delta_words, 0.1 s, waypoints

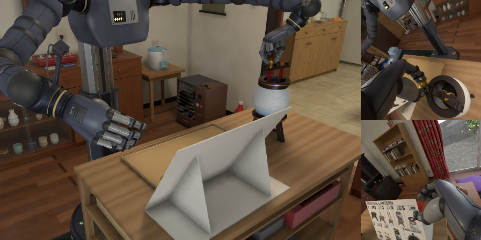R -96 292 620, 73 48 48, 56 -1 -83, 34, tips 15 23 125, 21 71 125, 4 71 125, -12 72 122, -28 74 109. L 342 297 1199, 0 100 0, 100 0 -7, 14, tips 19 -31 124, 25 -60 125, 5 -60 125, -10 -43 56, -22 -42 51. Base. Camera 618, 0 41 91, 100 -1 0

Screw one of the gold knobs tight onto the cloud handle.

R right 1 down 1 near 1 tipaway 0 open 1t500500500i500500500m500499500r500500500l500500500 L right 2 down 2 tipaway 0 close 13t500501500i501500500m501500500r500500500l501501501 B500500500
